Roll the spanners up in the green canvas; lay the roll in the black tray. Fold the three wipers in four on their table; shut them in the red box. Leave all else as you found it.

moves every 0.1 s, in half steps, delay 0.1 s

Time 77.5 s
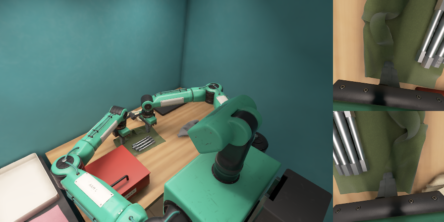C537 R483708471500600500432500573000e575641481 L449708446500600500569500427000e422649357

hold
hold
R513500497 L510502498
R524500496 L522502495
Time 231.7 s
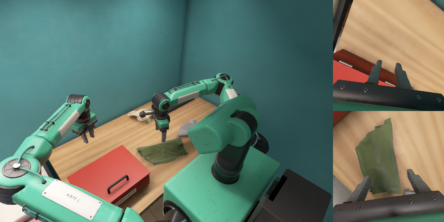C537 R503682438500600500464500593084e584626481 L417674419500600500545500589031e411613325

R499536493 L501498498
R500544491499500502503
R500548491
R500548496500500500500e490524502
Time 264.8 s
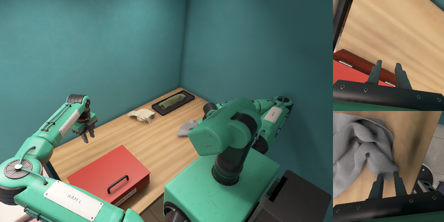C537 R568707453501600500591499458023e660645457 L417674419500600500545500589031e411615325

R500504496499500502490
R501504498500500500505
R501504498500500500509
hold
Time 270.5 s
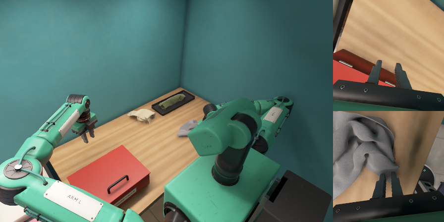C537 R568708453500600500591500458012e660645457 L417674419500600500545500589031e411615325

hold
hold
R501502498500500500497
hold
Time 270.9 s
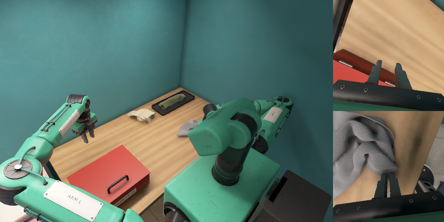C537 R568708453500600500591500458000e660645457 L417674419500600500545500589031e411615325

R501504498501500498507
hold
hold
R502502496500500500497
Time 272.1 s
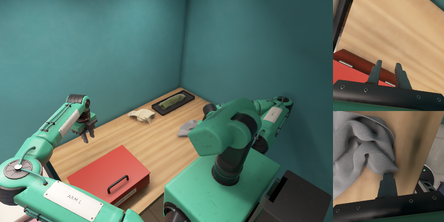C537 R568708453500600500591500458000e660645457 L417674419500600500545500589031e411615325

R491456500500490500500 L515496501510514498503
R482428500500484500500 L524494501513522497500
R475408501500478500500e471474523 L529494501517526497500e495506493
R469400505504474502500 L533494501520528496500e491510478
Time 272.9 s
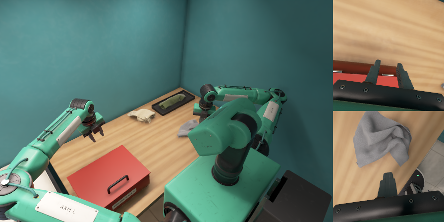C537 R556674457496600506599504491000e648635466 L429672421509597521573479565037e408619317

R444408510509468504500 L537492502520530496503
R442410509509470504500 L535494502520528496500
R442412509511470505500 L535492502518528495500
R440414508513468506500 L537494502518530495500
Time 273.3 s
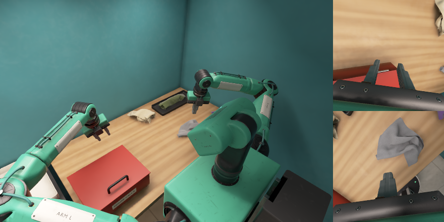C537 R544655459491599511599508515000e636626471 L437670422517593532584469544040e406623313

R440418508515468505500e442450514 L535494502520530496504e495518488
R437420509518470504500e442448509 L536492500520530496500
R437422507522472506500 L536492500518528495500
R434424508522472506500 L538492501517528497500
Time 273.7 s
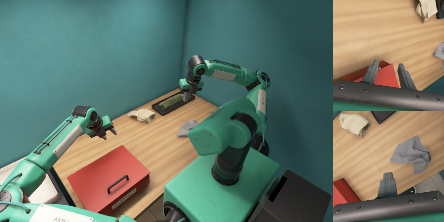C537 R530637462483596521592508538000e623615473 L444669422528588539590462520044e405627311

R432424507521472508500 L537492502519528498504
R428426505522472509500 L538492501520530496500
R427428504523472507500 L537492498518530495500
R432436502520474505500e447462494 L532492498515526496500
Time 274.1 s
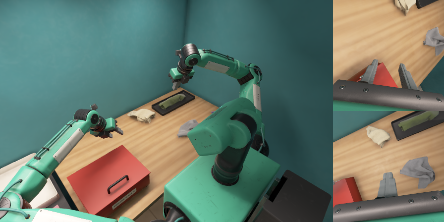C537 R515622464473591531582504557000e610607474 L452668423539581543591459494048e404633310

R442446500517478506500 L529494501514522498500
R457460501513484504500 L524494501513518497500
R470472501510488503500 L519496498508512497503
R485486499505494503500
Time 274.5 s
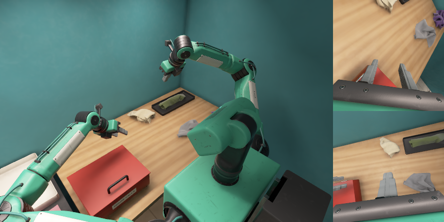C537 R504613465467587536573500568000e603601472 L457667423547576544588458479051e403636310

R496494498 L504498500500502500500
L503498499
hold
hold
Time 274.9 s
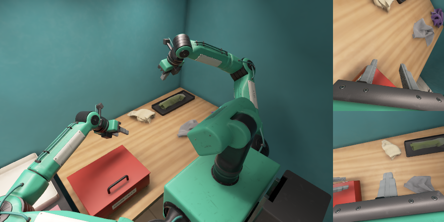C537 R504612465466587537573500568000e602601472 L457667423547576544588458478051e403636310

hold
hold
hold
R503500499
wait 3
R515512496497506501510
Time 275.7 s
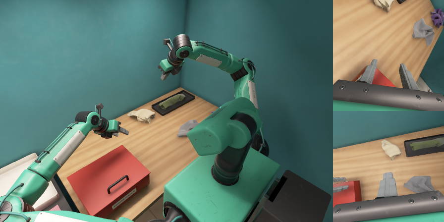C537 R504612465466587536573500568000e603601473 L457667423547577544588458478051e403636310

R531528495494516499509
R546546496487524498500
R555558496483532498504
R560564496483534498500
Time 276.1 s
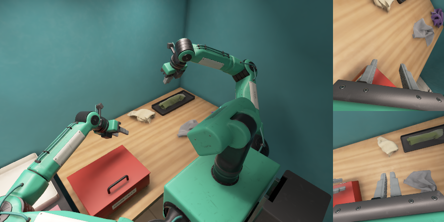C537 R511620465471589535581504558010e609606474 L457667423547576544588458478051e403636310

R561564494483534498505e546528502
R560564492481536497500
R557562492481536497504
R555564493481534497500
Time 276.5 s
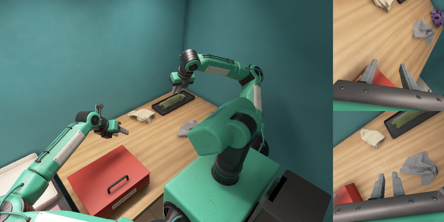C537 R522633464479593530593509537017e617611474 L457667423547577544588458478051e403636310

R553564492483536498505
R551562492483536498500
R551562492483534498505
R546562492483534498500
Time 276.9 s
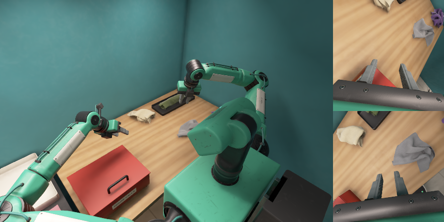C537 R535648462488597521599511506031e628621473 L457667423547577544588458478051e403636310

R545560491483534498504e545530491
R543560490481534497500
R542560492483536498500
R542560492487536500500
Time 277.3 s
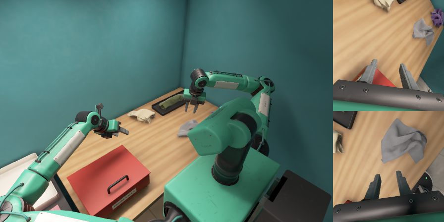C537 R544662460494599510597508479035e638628471 L457667423547577544588458478051e403636310

R540558491491538500500
R542554492495538497500
R542552492496538498500
R540552491496538498500
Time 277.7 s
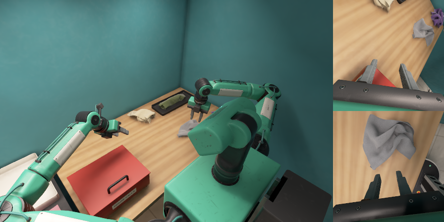C537 R552673459496600505589506455035e645634468 L457667423547577544588458478051e403636310

R540552491496538498500
R537554493496538498500
R532556494496538498500
R526560493496538498500
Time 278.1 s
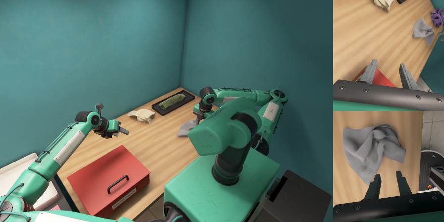C537 R561687457499600503570503429035e655641462 L457667423547577544588458478051e403636311

R521564493496538498500
R513564495498532499500
R506562496498526499500
R502550496
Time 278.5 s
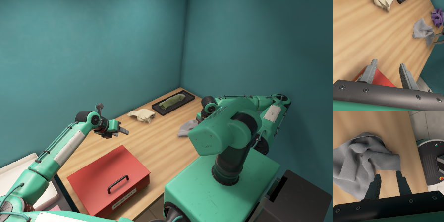C537 R565699457500600501551500414035e657643460 L457667423547577544588458478051e403636311

R501540498500504500500
R501522498
hold
hold
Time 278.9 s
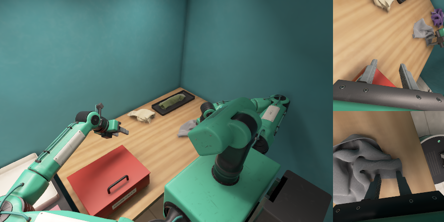C537 R565708456500600500546500411035e657644460 L457667423547577544588458478051e403636311

hold
R501502498500500500494
hold
hold
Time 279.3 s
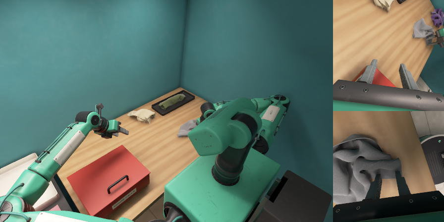C537 R565708457500600501545501411029e657644460 L457667423547577544588458478051e403636311

R502502496497498501497
hold
hold
hold
R500502496498500499494
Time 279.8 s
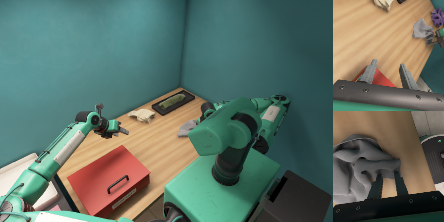C537 R565708457500600500546500411026e657644459 L457667423547577544588458478051e403636311

hold
R501504498500500500497
hold
R502504496498500499494
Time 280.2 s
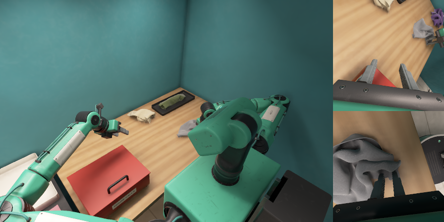C537 R565708457500600500546500411018e657644460 L457667423547577544588458478051e403636311

R502502496
hold
hold
R502502496500500500496
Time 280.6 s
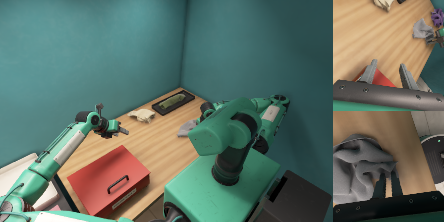C537 R565708457500600500546500411012e657644460 L457667423547577544588458478051e403636311

R502504496
R502504496500498500497
hold
hold
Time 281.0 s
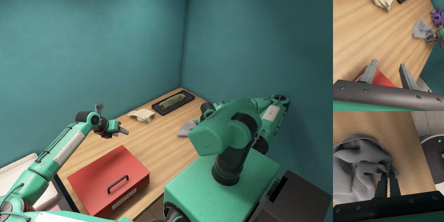C537 R565707456500600501546501411006e657644460 L457667423547576544588458478051e403636311

hold
R501506498498500499497
hold
hold
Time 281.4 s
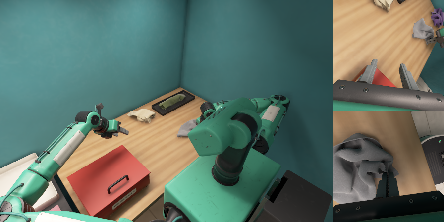C537 R565707457501600501546501411003e657644460 L457667423547576544588458478051e403636311

hold
R498486499497492501500
R495460502497484501500
R485426508500474500500
R479404510500466500500e476474517 Le501502503
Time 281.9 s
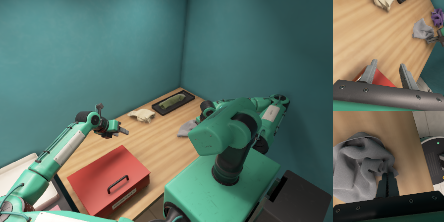C537 R564702457500600500553500415003e656643461 L457667423547577544588458478051e403636311

R475398510502464501500e468468520
R470398512505464503500e466466523 Le502498501
R466404510508464502500
R462404508510464503500
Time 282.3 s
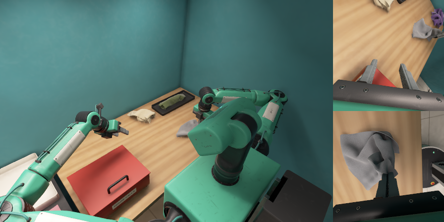C537 R558681461499600502573503432003e649636465 L457667423547577544588458478051e403636310

R459406507509462504500
R457410506509462504500
R455414505509464504500
R454418504509464504500e452456516
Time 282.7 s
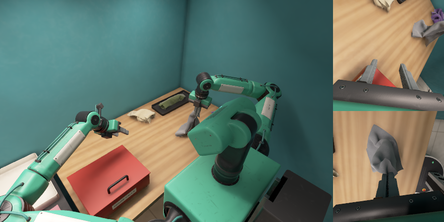C537 R549661463494599508589509455003e640628470 L457667423547577544588458478051e403636310

R454426504509464504500e454458513
R454430502511464505500e454462511
R455436500513466502500e454464511
R457440501515466501500
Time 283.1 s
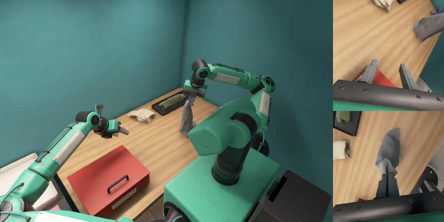C537 R539645464488598513597514482003e630620472 L457667423547577544588458478051e403636310

R456444503516466499500
R456444503516466499500
R457446501518466500500
R458448499518466500500
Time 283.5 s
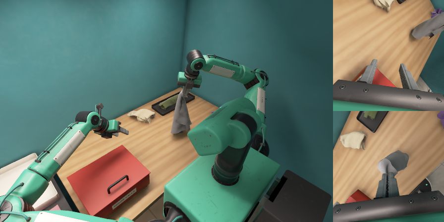C537 R529633465485597521599514508003e620613474 L457667423547577544588458478051e403636310

R456450499516466499500
R454452498516466499500
R454456498516466499500e462472497
R454458498517466502500
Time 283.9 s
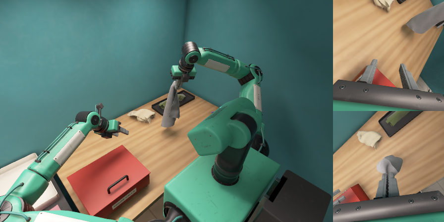C537 R520623466480594528593510535003e612607474 L457667423547577544588458478051e403636310

R455460496517466502500
R456464494516466499500
R458470495514470498500
R462478495513474500500
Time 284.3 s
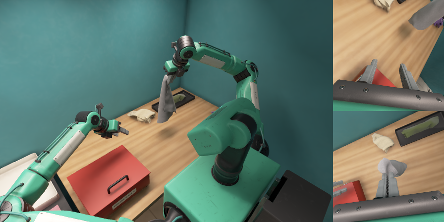C537 R510615465473591532582504558003e604603473 L457667423547577544588458478051e403636310

R473484496511480501500
R483490494506486501500
R493494496504492502500
hold
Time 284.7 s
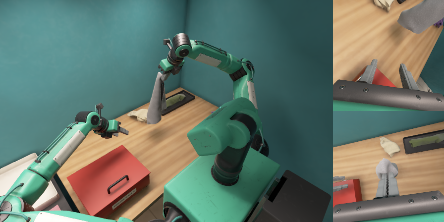C537 R504613465468588534573500568003e601602473 L457667423547577544588458478051e403636310

R501498498500500500500
hold
hold
hold
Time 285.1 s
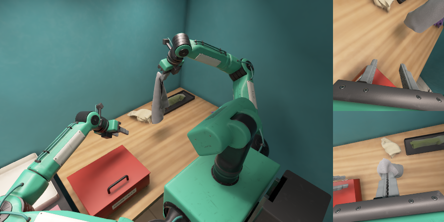C537 R504613465468588534573500568003e601602473 L457667423547577544588458478051e403636310

hold
hold
hold
hold
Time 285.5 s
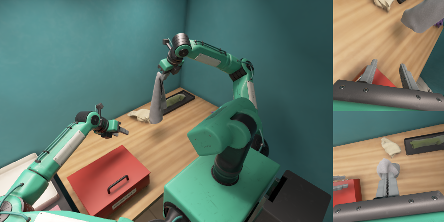C537 R504613465468588534573500568003e601602473 L457667423547577544588458478051e403636310

hold
hold
hold
hold
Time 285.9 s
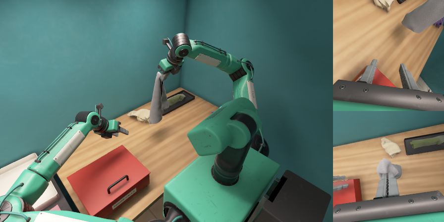C537 R504613465468588534573500568003e601602473 L457667423547577544588458478051e403636310

hold
hold
hold
hold
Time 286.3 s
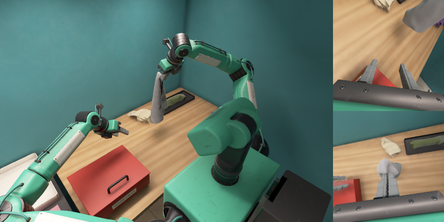C537 R504613465468588534573500568003e601602473 L457667423547577544588458478051e403636310

hold
hold
hold
hold
